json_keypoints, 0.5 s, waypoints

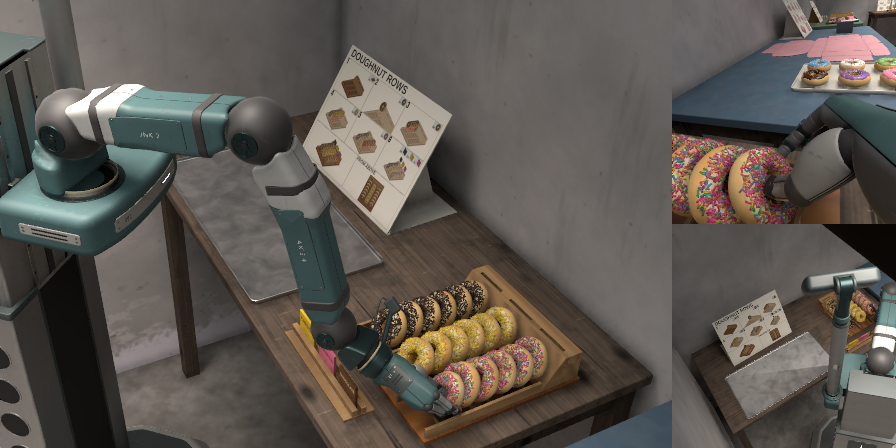R 712 -13 832, 55 48 -68, 67 -74 2, 13, tips 15 27 124, 15 65 125, 7 44 65. Base. Camera 836 -1047 1903, -25 78 -57, 95 31 1
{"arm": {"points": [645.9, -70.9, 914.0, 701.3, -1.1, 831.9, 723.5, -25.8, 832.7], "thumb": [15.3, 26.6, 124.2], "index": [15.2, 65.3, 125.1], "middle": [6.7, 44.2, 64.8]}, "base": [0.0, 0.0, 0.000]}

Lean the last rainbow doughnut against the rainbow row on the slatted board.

{"arm": {"points": [646.7, -71.2, 914.7, 699.2, 1.7, 832.7, 726.9, -28.9, 833.5], "thumb": [15.2, 21.2, 124.3], "index": [15.1, 71.4, 125.4], "middle": [6.7, 44.3, 64.8]}, "base": [0.0, 0.0, 0.001]}
